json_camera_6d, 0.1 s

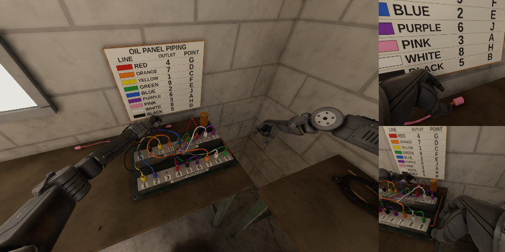R 264 48 529, -57 72 39, -21 -59 78, 16, tips 13 19 104, 13 59 105, 5 36 63, -8 33 56, -18 33 50. L -159 -11 789, 52 28 81, 33 81 -48, 17, tips 13 -19 104, 13 -60 105, 5 -36 63, -8 -34 56, -18 -32 50. Base. Head 0 42. Camera 569, 0 -74 -67
{"right": {"position": [0.264, 0.048, 0.529], "rotation": [-0.793, -0.361, -0.490, -0.214, -0.589, 0.780], "gripper": 0.016, "thumb": [0.013, 0.019, 0.104], "index": [0.013, 0.059, 0.105], "middle": [0.005, 0.036, 0.063], "ring": [-0.008, 0.033, 0.056], "little": [-0.018, 0.033, 0.050]}, "left": {"position": [-0.159, -0.011, 0.789], "rotation": [0.791, -0.517, -0.328, 0.328, 0.811, -0.485], "gripper": 0.017, "thumb": [0.013, -0.019, 0.104], "index": [0.013, -0.060, 0.105], "middle": [0.005, -0.036, 0.063], "ring": [-0.008, -0.034, 0.056], "little": [-0.018, -0.032, 0.050]}, "base": [0.000, 0.000, 0.000], "head": [0.001, 0.733]}

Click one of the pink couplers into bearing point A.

{"right": {"position": [0.264, 0.048, 0.529], "rotation": [-0.793, -0.361, -0.490, -0.214, -0.589, 0.780], "gripper": 0.016, "thumb": [0.013, 0.019, 0.104], "index": [0.013, 0.059, 0.105], "middle": [0.005, 0.036, 0.062], "ring": [-0.008, 0.034, 0.056], "little": [-0.018, 0.033, 0.051]}, "left": {"position": [-0.154, -0.009, 0.797], "rotation": [0.759, -0.564, -0.326, 0.341, 0.770, -0.539], "gripper": 0.014, "thumb": [0.013, -0.022, 0.104], "index": [0.013, -0.058, 0.105], "middle": [0.005, -0.036, 0.063], "ring": [-0.008, -0.034, 0.056], "little": [-0.018, -0.033, 0.050]}, "base": [0.000, 0.000, 0.000], "head": [0.001, 0.733]}
